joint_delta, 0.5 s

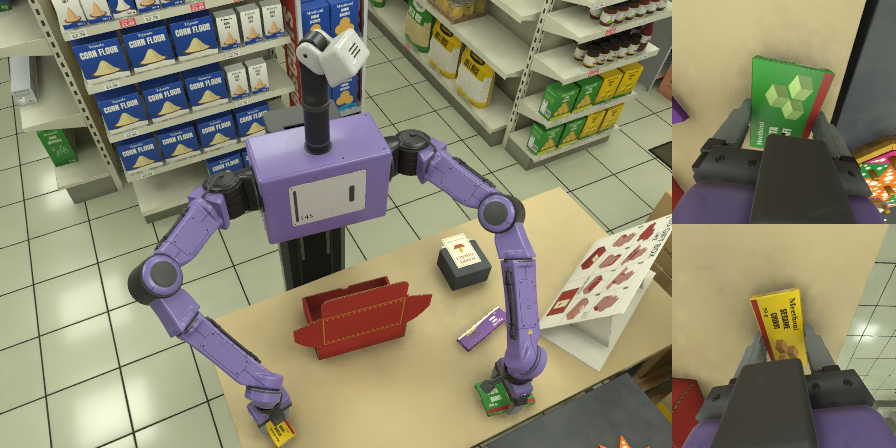R joints 104 43 40 96 -67 -58 42, 496 -267 821, 0 0 -100, 33 -95 0, 54. L joints 95 28 38 57 -36 -63 118, 612 322 820, 0 0 -100, 100 -6 -1, 85. Torso joints 797. Base. Camera 1013 -246 2181, -61 18 -77, 30 95 -1

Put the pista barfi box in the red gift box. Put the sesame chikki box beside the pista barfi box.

R706640433657541382629493 L638554484635488446478492 T499 B500500500
